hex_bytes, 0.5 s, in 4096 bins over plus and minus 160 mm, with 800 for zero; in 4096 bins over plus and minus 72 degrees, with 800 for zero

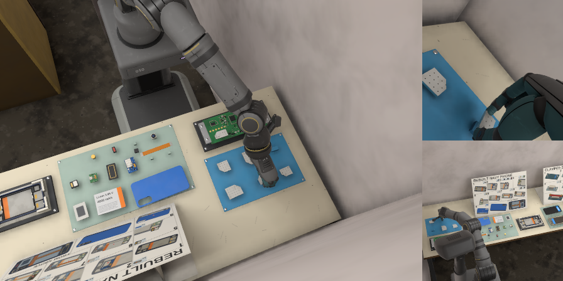R 176 843 235, 0 100 0, 42 0 -91, 12, tips 12 22 105, 13 56 105, 6 37 54. Base. Camera 879, 4 93 38, 100 -4 0

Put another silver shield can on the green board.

7C47206C9730852988FFF800800800800800800800800800800800800
